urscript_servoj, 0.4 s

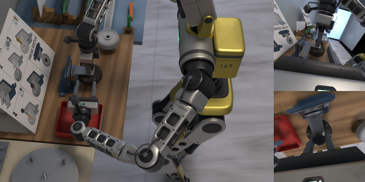R joints 111 7 -118 84 -64 70 71, 454 0 113, 0 0 -100, -9 -100 0, 34. L joints 52 52 -68 86 164 -60 78, 457 107 138, -2 -100 0, -100 2 0, 54. Torso joints 411. Base. Camera 273 1144 1576, -1 -58 -82, -100 -3 3
servoj([1.9451, 0.1284, -2.0567, 1.4649, -1.1230, 1.2132, 1.2470]) # right
rq_move(175) # right
servoj([0.9037, 0.9077, -1.1816, 1.4959, 2.8639, -1.0521, 1.3635]) # left
rq_move(130) # left
set_torso([0.411])
set_base([0.000, 0.000, 0.0000])

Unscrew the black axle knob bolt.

servoj([1.8722, 0.1599, -1.9566, 1.4638, -1.2254, 1.2867, 0.3170]) # right
rq_move(255) # right
servoj([0.9026, 0.9064, -1.1817, 1.4928, 2.8642, -1.0539, 1.3621]) # left
set_base([0.000, 0.000, -0.0001])
